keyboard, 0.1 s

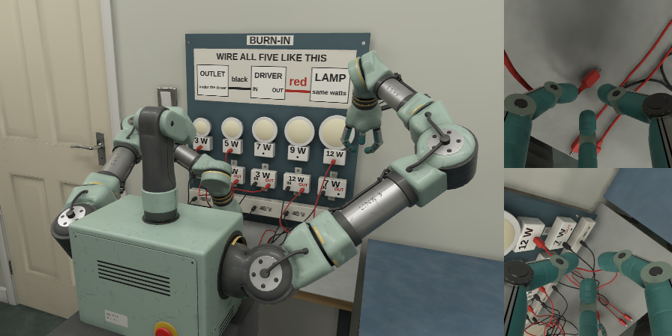R 304 210 961, 18 83 53, -26 56 -79, 23, tips 0 -19 147, 17 10 146, -17 10 147. L -47 519 1003, 18 94 28, 52 -33 78, 23, tips 0 19 147, 17 -10 147, -17 -10 147. Base. Camera 583, 1 28 96, 100 -2 0

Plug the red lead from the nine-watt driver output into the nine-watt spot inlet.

R> x1 L> d1 f6 w3
